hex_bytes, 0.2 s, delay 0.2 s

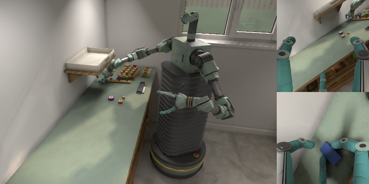R -357 858 1788, -65 75 12, 73 66 -15, 46, tips 0 -31 133, 27 15 133, -27 15 133. L 162 635 1064, -88 18 44, 44 -4 90, 142, tips 0 82 147, 71 -41 147, -71 -41 147. Base. Camera 875, 1 48 88, 100 -2 0

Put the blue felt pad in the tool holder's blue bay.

7F881B814800800800BED8008318147E780281A8197F281A800800800800800800000800800800800800800800800800800800800
